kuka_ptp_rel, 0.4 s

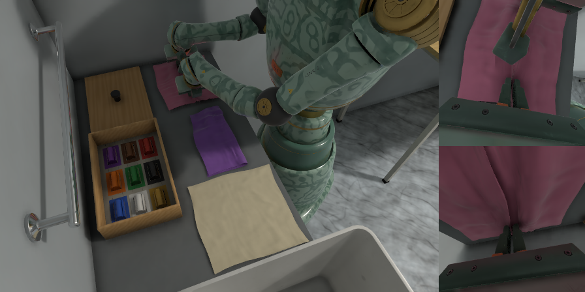R joints 1 6 0 105 20 -123 -49, 344 -371 17, -2 -48 -88, 100 -3 0, 7. L joints 42 -10 -76 64 63 -68 -8, 352 -198 16, -2 -47 -88, -100 4 0, 6. Torso joints 338. Base. Camera 540 583 782, -21 -55 -81, -94 35 -1

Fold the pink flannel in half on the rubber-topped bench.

R: PTP_REL {A1 0.12, A2 -0.02, A3 -0.11, A4 -0.14, A5 -0.20, A6 -0.05, A7 0.10}
R: GRIP(3.9)
L: PTP_REL {A1 0.05, A2 0.10, A3 0.10, A4 0.04, A5 0.39, A6 -0.27, A7 -0.06}
L: GRIP(3.2)
